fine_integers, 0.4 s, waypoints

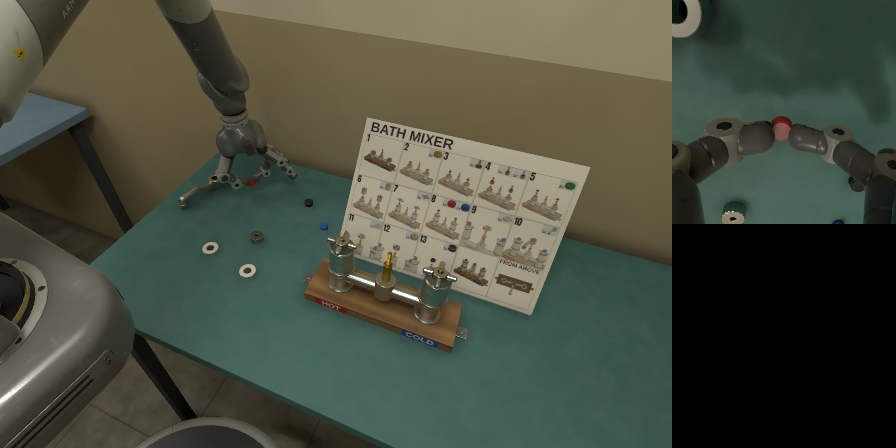R 648 200 47, 7 -3 -100, 87 -50 8, 10, tips 0 -19 158, 30 108 170, 0 14 160, -30 100 174. Camera 72 -367 661, 62 34 -70, 49 -87 1
64787,19968,4655,26626,15433,653,963,0,-1933,15771,3034,10824,17012,0,1359,15992,-3034,9985,17442

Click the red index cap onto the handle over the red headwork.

58111,13782,8724,26574,15991,345,0,0,-1516,15619,3034,10877,16966,0,605,15588,-3034,9817,17525
